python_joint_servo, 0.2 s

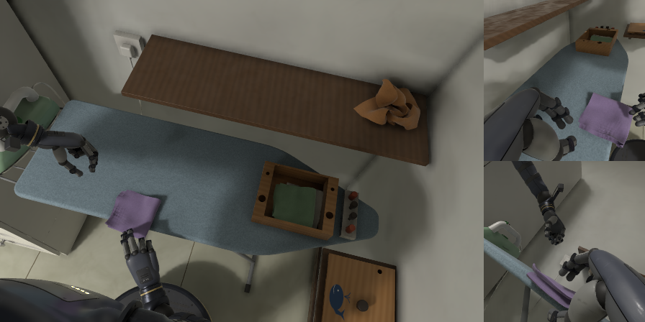R joints 3 26 -86 84 -118 -61 134, 289 42 884, 71 52 -47, 38 28 88, 52, tips 15 14 124, 24 80 125, 6 80 125, -10 40 66, -22 39 60. L joints 34 63 -55 103 105 -50 -19, 424 201 1009, -36 -36 -86, -70 71 0, 17, tips 15 -31 124, 24 -63 125, 7 -63 125, -10 -40 66, -21 -39 60. Torso joints 868. Base. Camera 120 -253 1833, 47 5 -88, 22 -97 7
right.servo_j([0.059, 0.455, -1.505, 1.468, -2.053, -1.059, 2.338])
right.gripper.move(0.052)
right.move_thumb(0.015, 0.014, 0.124)
right.move_index(0.024, 0.080, 0.125)
right.move_middle(0.006, 0.080, 0.125)
right.move_ring(-0.010, 0.040, 0.066)
right.move_little(-0.022, 0.039, 0.060)
left.servo_j([0.595, 1.101, -0.964, 1.797, 1.838, -0.869, -0.334])
left.gripper.move(0.017)
left.move_thumb(0.015, -0.031, 0.124)
left.move_index(0.024, -0.063, 0.125)
left.move_middle(0.007, -0.063, 0.125)
left.move_ring(-0.010, -0.040, 0.066)
left.move_little(-0.021, -0.039, 0.060)
torso.move(0.868)
base.move(0.000, 0.000, 0.000)

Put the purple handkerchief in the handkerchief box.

right.servo_j([0.067, 0.446, -1.501, 1.462, -2.045, -1.048, 2.338])
right.gripper.move(0.051)
right.move_little(-0.022, 0.040, 0.060)
left.servo_j([0.595, 1.100, -0.964, 1.796, 1.839, -0.869, -0.336])
